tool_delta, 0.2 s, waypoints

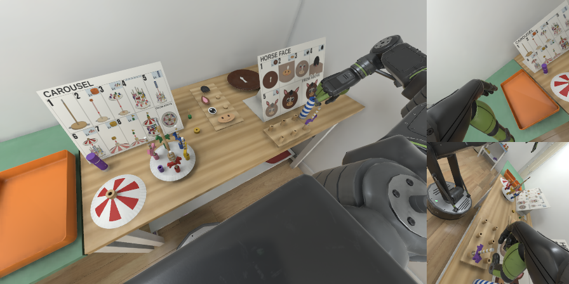R 434 421 487, -5 99 14, -95 0 -32, 12, tips 17 28 107, 17 66 108, 7 43 74, -10 40 66, -22 39 59. L -571 187 -31, 0 100 -1, 48 -1 -88, 96, tips 15 12 123, 21 -106 124, 4 -106 125, -13 -107 122, -28 -104 102. Base. Head -29 54. Camera 585, 0 81 58, 100 0 0

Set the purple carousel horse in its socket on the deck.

R500502501i499500500m500500500r500500500l500500500 L500500500 B500500500 E500500
